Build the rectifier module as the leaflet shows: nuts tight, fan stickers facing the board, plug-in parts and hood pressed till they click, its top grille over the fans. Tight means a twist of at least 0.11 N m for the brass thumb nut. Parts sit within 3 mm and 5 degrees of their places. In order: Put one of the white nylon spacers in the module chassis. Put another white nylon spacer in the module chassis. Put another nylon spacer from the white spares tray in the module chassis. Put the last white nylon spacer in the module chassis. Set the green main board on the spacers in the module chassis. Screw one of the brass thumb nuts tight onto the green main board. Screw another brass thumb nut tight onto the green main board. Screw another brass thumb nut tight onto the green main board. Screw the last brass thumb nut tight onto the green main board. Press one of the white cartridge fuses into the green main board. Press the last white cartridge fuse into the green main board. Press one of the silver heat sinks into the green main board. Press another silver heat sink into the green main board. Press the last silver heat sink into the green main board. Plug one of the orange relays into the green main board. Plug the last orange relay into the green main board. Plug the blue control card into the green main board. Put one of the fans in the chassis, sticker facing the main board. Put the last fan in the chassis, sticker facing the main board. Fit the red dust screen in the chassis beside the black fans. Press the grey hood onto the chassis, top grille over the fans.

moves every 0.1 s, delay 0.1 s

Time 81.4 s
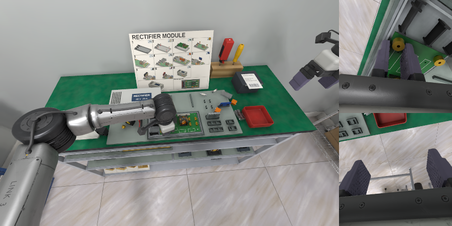C557 R615580329500600500600500508094e640560256 L494639317499600500457500590021e419580288

L497500504500463499500
L498500503500464500488
L499500502500477500500
hold
L500500500
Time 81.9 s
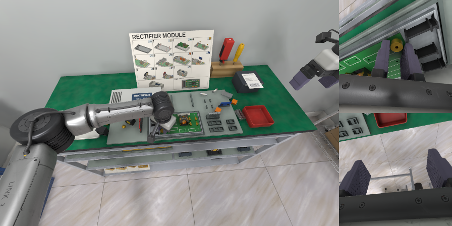C557 R615580329500600500600500508094e640560256 L493639318500600500416500554021e418581287

hold
hold
L499500500500504501500
L500500498500520501500
L501500497500538500500
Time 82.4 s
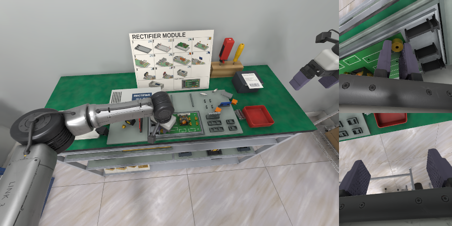C557 R615580329500600500600500508094e640560256 L493639318500600500419500559017e418581287

L501500496500546500500
L501500496500548500500e501494501
L502500496500548500500e501493501
L502500497500544500500
L502500498500528500500
